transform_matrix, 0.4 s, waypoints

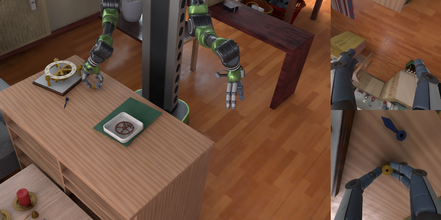R 514 -89 818, 0 1 -100, -52 86 1, 17, tips 0 -16 145, 12 17 146, -12 18 146. L 532 685 1057, 33 34 -88, -94 6 -33, 126, tips 0 75 145, 12 -74 147, -12 -74 147. Base. Camera 1761 930 2073, -67 -32 -67, -46 89 4
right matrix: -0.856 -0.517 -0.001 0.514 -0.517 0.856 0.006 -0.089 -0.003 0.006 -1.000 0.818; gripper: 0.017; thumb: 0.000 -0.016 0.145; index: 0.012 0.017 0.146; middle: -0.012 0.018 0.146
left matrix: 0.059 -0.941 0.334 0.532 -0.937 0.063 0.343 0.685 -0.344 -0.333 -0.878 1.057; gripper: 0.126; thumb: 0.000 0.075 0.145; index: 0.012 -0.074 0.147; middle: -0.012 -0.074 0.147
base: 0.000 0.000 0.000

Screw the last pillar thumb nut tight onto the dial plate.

right matrix: -0.854 -0.521 -0.001 0.514 -0.521 0.854 0.006 -0.092 -0.002 0.006 -1.000 0.833; gripper: 0.002; thumb: 0.000 -0.010 0.143; index: 0.012 0.012 0.145; middle: -0.012 0.012 0.144
left matrix: 0.059 -0.941 0.333 0.532 -0.937 0.063 0.343 0.685 -0.343 -0.333 -0.878 1.057
